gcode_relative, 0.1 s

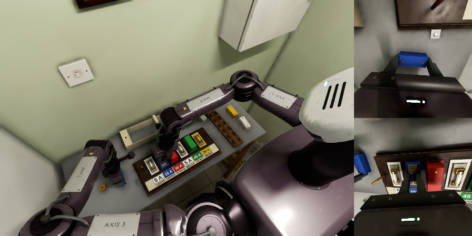R 404 175 911, 0 20 -98, 1 -98 -20, 17. L 437 379 875, 0 0 -100, -99 10 0, 71. Base. Camera 83 298 1734, 48 -30 -82, -51 -86 2

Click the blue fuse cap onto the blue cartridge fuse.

T1 G91 G1 X0.0 Y0.7 Z1.2 A0.0 B0.0 C0.0 S19.7
T2 G91 G1 X0.0 Y0.0 Z0.0 A0.0 B0.0 C0.0 S61.3
